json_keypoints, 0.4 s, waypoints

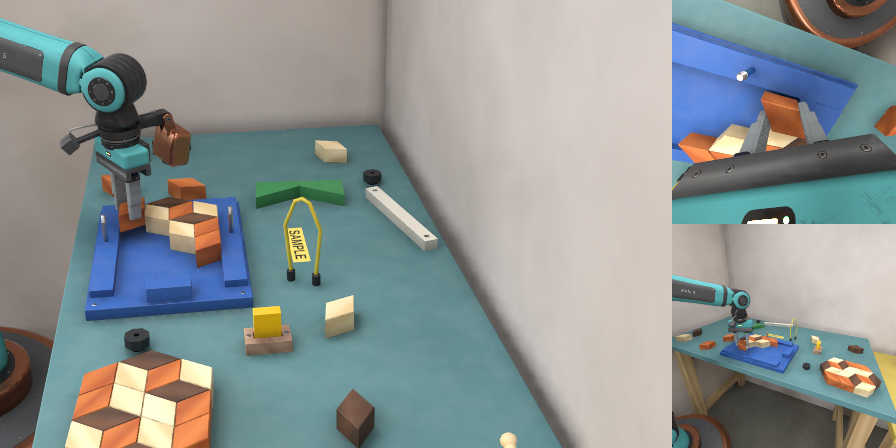R 381 -262 68, 0 0 -100, -25 97 0, 40. Base. Camera 111 -1746 757, 37 82 -44, 91 -41 0
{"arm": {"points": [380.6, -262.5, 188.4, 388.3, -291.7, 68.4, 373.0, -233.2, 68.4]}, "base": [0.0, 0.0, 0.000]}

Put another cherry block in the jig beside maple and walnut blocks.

{"arm": {"points": [380.7, -258.7, 172.5, 387.2, -282.6, 52.5, 374.6, -234.7, 52.5]}, "base": [0.2, -0.1, 0.000]}
